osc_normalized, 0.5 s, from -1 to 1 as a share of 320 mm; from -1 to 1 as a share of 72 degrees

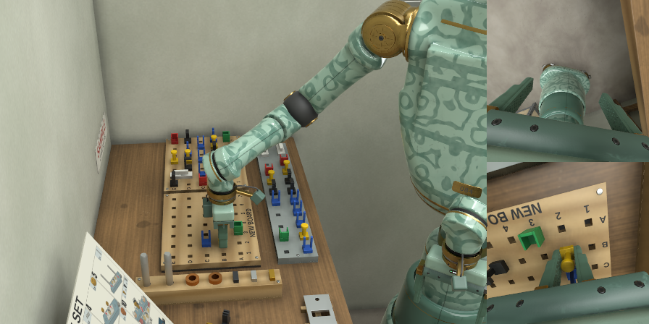R 332 -494 837, 0 0 -100, 80 59 0, 21. L 345 43 899, 0 0 -100, 0 -100 0, 110. Base. Camera 1315 165 1774, -73 -45 -52, -52 85 0

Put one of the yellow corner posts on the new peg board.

[0.001, 0.000, 0.000, 0.000, 0.000, 0.000, 0.35, 0.000, 0.000, 0.000, 0.000, 0.000, 0.000, -1.00, 0.000, 0.000, 0.000]
